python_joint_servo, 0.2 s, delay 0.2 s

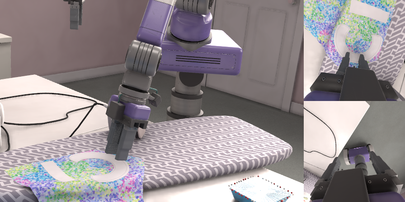R joints -39 42 -16 101 -10 47 33, 429 15 973, 0 0 -100, 0 -100 0, 94. L joints 70 49 -5 70 12 31 -45, 240 721 798, 21 16 -97, 62 -79 0, 30. Torso joints 242. Camera 220 1697 1239, -5 -95 -30, -100 3 8
right.servo_j([-0.677, 0.733, -0.278, 1.771, -0.176, 0.822, 0.583])
right.gripper.move(0.094)
left.servo_j([1.218, 0.849, -0.082, 1.223, 0.212, 0.534, -0.782])
left.gripper.move(0.030)
torso.move(0.242)

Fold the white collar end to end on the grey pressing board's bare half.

right.servo_j([-0.677, 0.734, -0.278, 1.769, -0.176, 0.823, 0.584])
left.servo_j([1.221, 0.882, -0.079, 1.205, 0.210, 0.515, -0.789])
